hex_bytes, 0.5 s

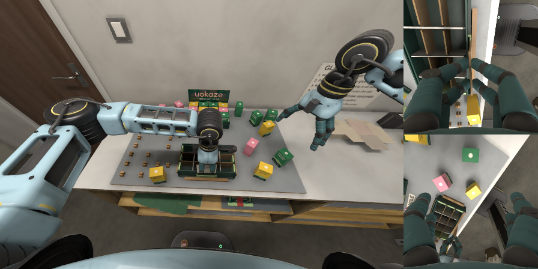R 311 319 287, 0 100 0, 45 0 -89, 112, tips 19 -66 131, 19 66 131, -19 66 131, -19 -66 131. L 19 471 240, 0 100 0, -4 0 -100, 0, tips 18 6 130, 19 -8 130, -19 -5 131, -19 8 131. Base. Head 3 50. Camera 612, 0 77 64, 100 0 0

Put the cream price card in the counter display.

8008008008008008000008008008008008008008008008008008008008457F88BC89B6C582AFFF800800800800800800800800800800800800800800800800800
